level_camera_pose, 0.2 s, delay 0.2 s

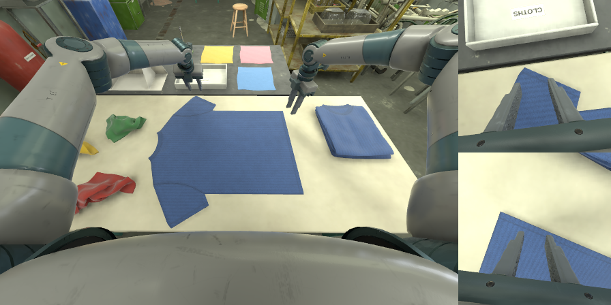R 314 539 594, 0 100 -1, 26 -1 -97, 39. L -189 533 754, 0 91 42, 100 0 0, 49. Base. Head 0 58. Camera 1460, 0 85 53, 100 0 0
R578635398500600499526499403039 L453633439500591542600500500049 B500500500 E500500

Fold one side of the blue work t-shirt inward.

R575649414500600499501499400034 L451648446500587550600500500044
